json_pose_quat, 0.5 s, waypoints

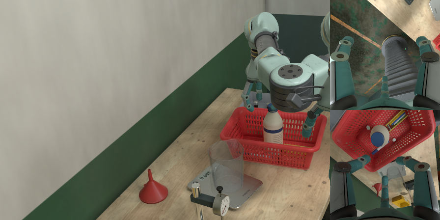R 270 -502 212, 1 -2 -100, 59 81 -1, 64, tips 0 -46 147, 32 18 147, -32 18 147. L 491 -55 372, 0 0 -100, 0 -100 0, 142, tips 0 82 147, 71 -41 147, -71 -41 147. Camera 1090 378 868, -43 -77 -47, -83 54 -13
{"right": {"position": [0.270, -0.502, 0.212], "rotation": [0.010, 0.308, 0.951, -0.009], "gripper": 0.064, "thumb": [0.000, -0.046, 0.147], "index": [0.032, 0.018, 0.147], "middle": [-0.032, 0.018, 0.147]}, "left": {"position": [0.491, -0.055, 0.372], "rotation": [0.001, -1.000, 0.000, 0.001], "gripper": 0.142, "thumb": [0.000, 0.082, 0.147], "index": [0.071, -0.041, 0.147], "middle": [-0.071, -0.041, 0.147]}}

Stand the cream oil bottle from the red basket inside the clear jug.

{"right": {"position": [0.212, -0.514, 0.204], "rotation": [0.003, 0.308, 0.951, -0.001], "gripper": 0.051, "thumb": [0.000, -0.034, 0.147], "index": [0.029, 0.016, 0.147], "middle": [-0.029, 0.017, 0.147]}, "left": {"rotation": [0.000, -1.000, 0.000, 0.000]}}
